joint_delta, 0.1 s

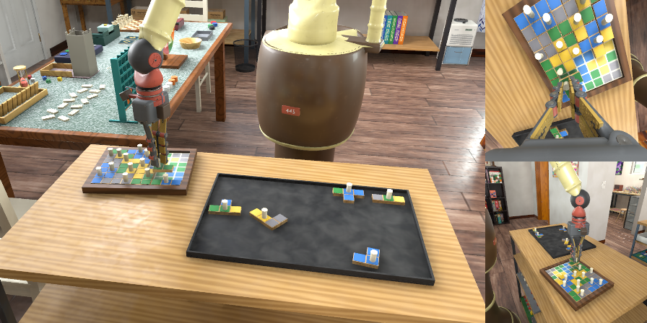R joints 21 39 31 77 0 33 -111, 619 -230 83, 0 0 -100, -100 1 0, 11. Torso joints 383. Camera 1436 409 668, -78 -37 -51, -43 90 0

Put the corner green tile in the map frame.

R500517504490500487500489
